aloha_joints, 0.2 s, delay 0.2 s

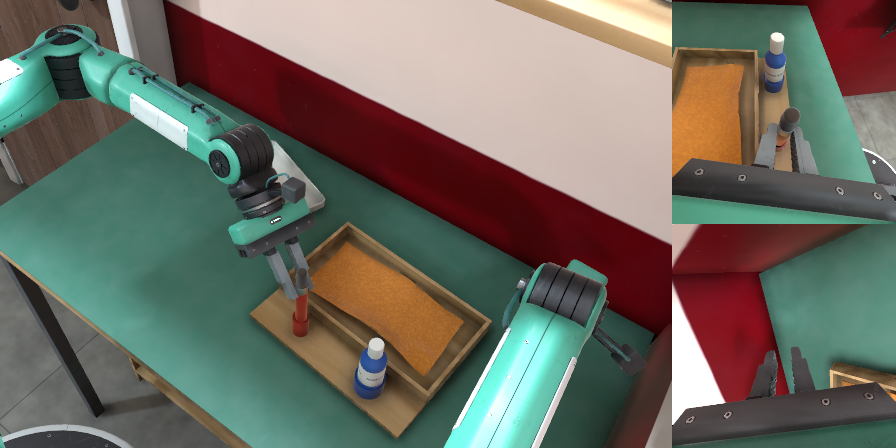R joints 99 48 -96 69 -92 55 -81, 835 -398 158, 61 13 -78, -76 -19 -62, 18. L joints 89 20 -87 97 102 -50 -18, 560 -131 124, 0 -69 -72, -100 0 0, 17. Torso joints 501. Base. Camera 258 -565 883, 42 50 -76, 80 -60 5
[1.556, 0.354, -1.512, 1.694, 1.774, -0.881, -0.307, 0.16, 1.727, 0.836, -1.674, 1.197, -1.598, 0.952, -1.417, 0.17, 0.501, 0.000, 0.000, 0.000]

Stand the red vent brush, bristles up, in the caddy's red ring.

[1.507, 0.354, -1.534, 1.694, 1.730, -0.849, -0.318, 0.10, 1.727, 0.837, -1.674, 1.197, -1.598, 0.952, -1.417, 0.17, 0.501, 0.000, 0.000, 0.000]
